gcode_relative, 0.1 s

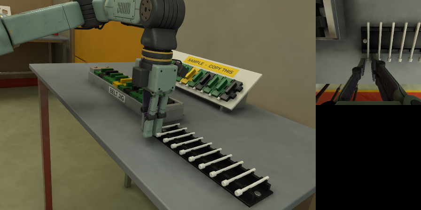R 557 -324 31, 0 0 -100, -1 -100 0, 16. Base. Camera 243 -734 269, 59 73 -34, 80 -60 11

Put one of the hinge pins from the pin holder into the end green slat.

G91 G1 X0.0 Y0.0 Z-0.4 A0.0 B0.0 C0.0 S0.0
